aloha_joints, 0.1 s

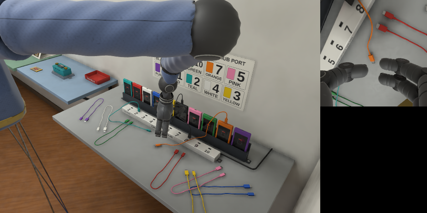R joints 97 54 -127 113 -54 -5 -72, 647 -332 964, 2 11 -99, -80 -60 -8, 18, tips 0 -21 159, 15 19 160, -15 20 160. Torso joints 914. Base. Camera 39 -950 1661, 58 61 -54, 73 -69 1
[1.700, 0.934, -2.217, 1.967, -0.936, -0.085, -1.258, 0.12, 0.000, -0.021, 0.159, 0.015, 0.019, 0.160, -0.015, 0.020, 0.160, 0.914, 0.000, 0.000, 0.000]

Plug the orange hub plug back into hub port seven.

[1.664, 0.876, -2.208, 1.937, -0.956, -0.039, -1.526, 0.12, 0.000, -0.021, 0.159, 0.015, 0.019, 0.160, -0.015, 0.020, 0.160, 0.911, 0.000, 0.000, 0.000]
